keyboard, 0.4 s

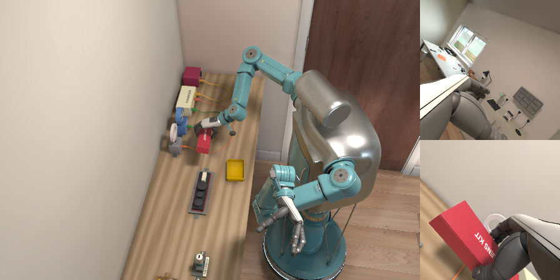R -92 1544 1326, -28 96 4, -95 -28 11, 52, tips 15 13 124, 21 80 125, 3 80 125. L 145 1130 565, -61 15 -78, -78 4 62, 96, tips 15 12 123, 21 -106 124, 4 -106 125. Base. Camera 1691, -3 77 64, 100 4 0

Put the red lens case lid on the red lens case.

R> a9 f8 s96 i2 e1 l5 x15
